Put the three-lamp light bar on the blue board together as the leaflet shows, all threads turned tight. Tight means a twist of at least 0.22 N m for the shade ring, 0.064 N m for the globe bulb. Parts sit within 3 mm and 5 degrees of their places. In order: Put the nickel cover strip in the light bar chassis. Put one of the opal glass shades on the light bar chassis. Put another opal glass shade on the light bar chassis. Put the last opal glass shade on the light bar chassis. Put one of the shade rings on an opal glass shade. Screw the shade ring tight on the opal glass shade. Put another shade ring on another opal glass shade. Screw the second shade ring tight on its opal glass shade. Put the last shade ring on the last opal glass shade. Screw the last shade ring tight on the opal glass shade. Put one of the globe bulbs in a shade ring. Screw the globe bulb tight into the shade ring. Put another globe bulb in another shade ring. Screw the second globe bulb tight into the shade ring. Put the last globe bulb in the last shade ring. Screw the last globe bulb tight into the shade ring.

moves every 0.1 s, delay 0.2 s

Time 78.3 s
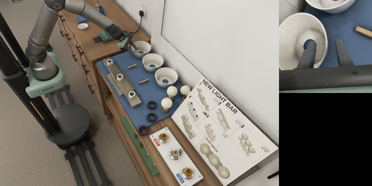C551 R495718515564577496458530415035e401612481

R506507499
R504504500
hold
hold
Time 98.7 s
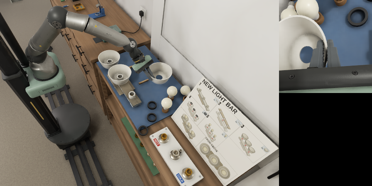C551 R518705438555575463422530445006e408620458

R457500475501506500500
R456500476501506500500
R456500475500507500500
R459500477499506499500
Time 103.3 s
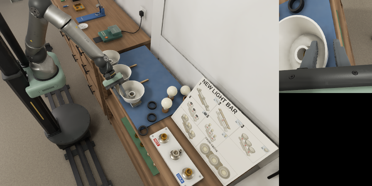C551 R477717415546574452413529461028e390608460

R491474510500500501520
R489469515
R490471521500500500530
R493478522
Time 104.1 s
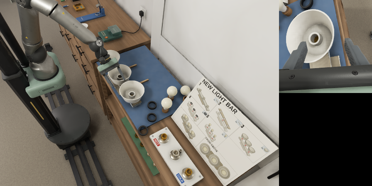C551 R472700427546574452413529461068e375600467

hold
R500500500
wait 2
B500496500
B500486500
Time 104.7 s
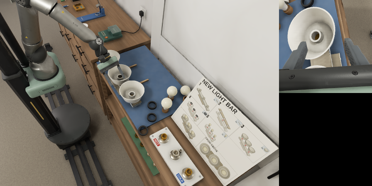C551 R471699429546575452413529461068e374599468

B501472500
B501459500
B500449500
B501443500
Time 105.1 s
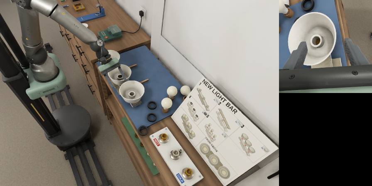C551 R474699424546574452413529461068e377599463

B502441500
B501442500
B500448500
B501456500
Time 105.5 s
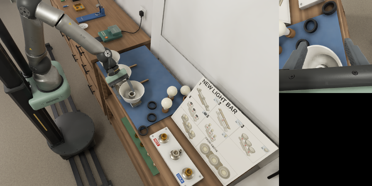C551 R487699402546575452413529461068e389599442

B501467500
B500480500
B500493500
hold
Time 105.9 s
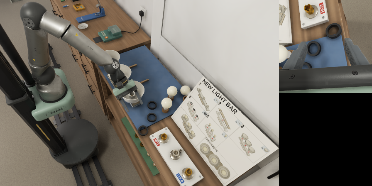C551 R496700384546575452413529461068e399600424

hold
hold
hold
R501500501500500501500
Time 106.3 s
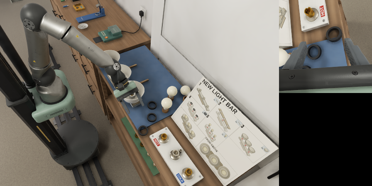C551 R497699383546574452413529461068e400599422

R504502505501497504500
R508506510502493509500
R515510518504488516500
R522513527506483522500e527514475
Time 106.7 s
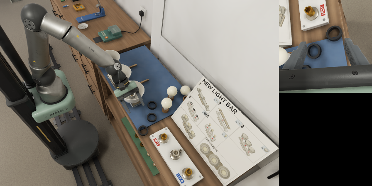C551 R498700384545576453413527460068e400600422

R527516534509477526500
R529517537512473527500
R528516536513473524500
R525513532513475520500
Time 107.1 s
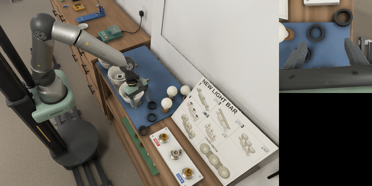C551 R507705395528591470421505440068e412606412

R518509524511481514500e533534478
R513507517508487509500e522526484
R507504509505492505500e513516493
R505502506503496502500
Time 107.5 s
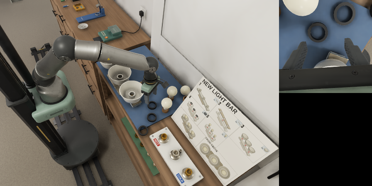C551 R518711409505600495447498415068e430622400

hold
hold
R500501500500500500500
hold
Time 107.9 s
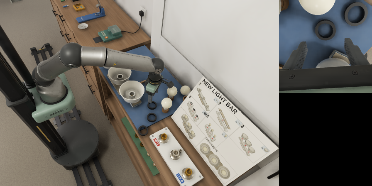C551 R520712412500600500454500411068e434626399

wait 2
R500505500
R499512500
R499522500
R500529500
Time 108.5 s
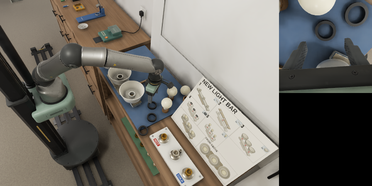C551 R520713412500600500454500411068e435627398

R500531500
R500530500
R500524500
R500517501
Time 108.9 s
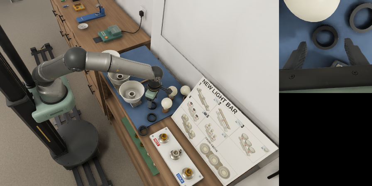C551 R520726412500600500454500411068e438631397

R500510500
R500506500
hold
hold
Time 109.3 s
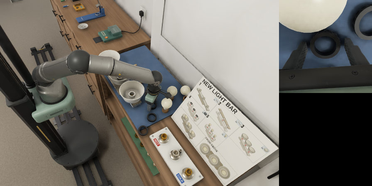C551 R520733412500600500454500411068e440634397

hold
R500500499500500500476
hold
R500500500
hold
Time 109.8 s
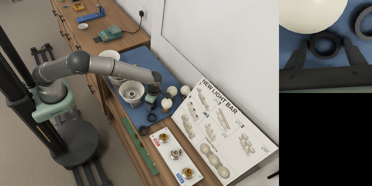C551 R520733412500600500454500411054e440634397

R500496500
R500489500
R499478501500499500500
R498466502500498500500
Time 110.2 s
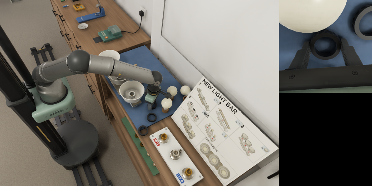C551 R520732412500600500454500411054e440634397

R496457505500497500500
R493451509500494500500
R486457517500493501500
R476470528500493501500
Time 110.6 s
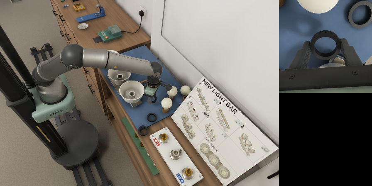C551 R518716413500600500458500409054e435628398

R469484537500492500500
R466494540500493500500e479480511
R465499541500493501500
R465500541500493501500
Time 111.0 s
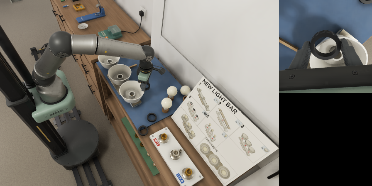C551 R507704427501600499469500405054e426617404

R465500541501493500500
R465501541501494500500
R465501541500494501500
R465500541500493501500
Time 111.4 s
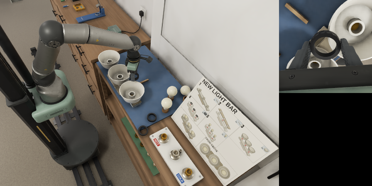C551 R492704445500600500479500402054e417609410

R465500541500493500500
R465500541500493500500
R465501541500494501500
R465501541501494500500
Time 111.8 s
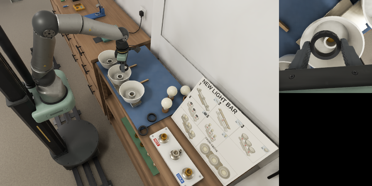C551 R476705463500600499489499401054e410604418

R466501541501493500500
R465501541500493500500
R469509537500493500500
R474520530500494501500
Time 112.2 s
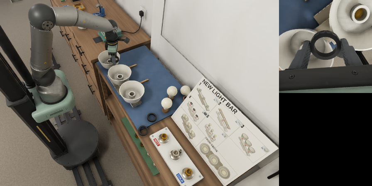C551 R460705482500600500499500400054e406601425

R484527519501496501500
R493525509
R498518502
R501511500
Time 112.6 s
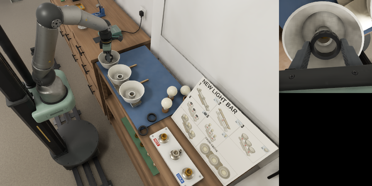C551 R451714493500600500507500400054e410603431

R500505500
hold
hold
R501500500
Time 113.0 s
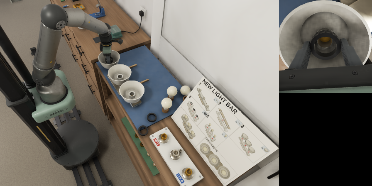C551 R451718493500600500507500400054e414605431

R501502500
R502503501
R501504501
R500505500
R500505500
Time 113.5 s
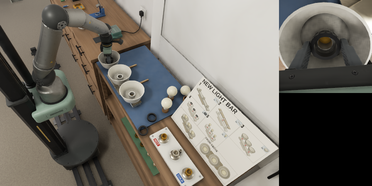C551 R451719494500600500507500400054e415605432

R500505500
R500506500
R500506500
R500505500
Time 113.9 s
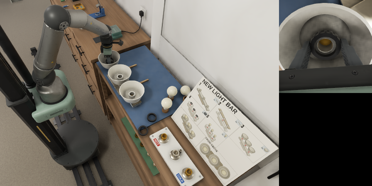C551 R451722493500600500507500400054e416606432

R500504500
hold
R500500500
hold
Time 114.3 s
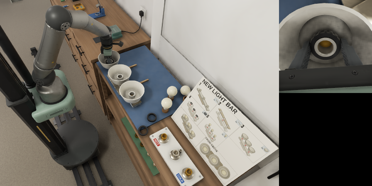C551 R451723494500600500507500400054e418607433

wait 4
R500500500500507500500
R500501500500517500500
R500501500500533500500
R500501500500547500500
R500501500500553500500
